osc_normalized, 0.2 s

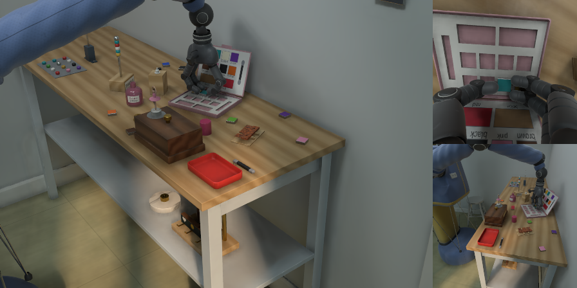R 892 -105 18, 0 1 -100, -35 94 1, 20, tips 0 -23 159, 15 20 160, -15 20 160. Base. Camera 12 -1457 717, 49 72 -49, 82 -58 -3

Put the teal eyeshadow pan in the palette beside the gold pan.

[0.001, -0.001, -0.002, 0.000, 0.000, 0.000, 0.93, 0.000, -0.012, 0.002, 0.000, 0.012, 0.003, 0.000, 0.012, 0.003, 0.000, 0.000, 0.000]
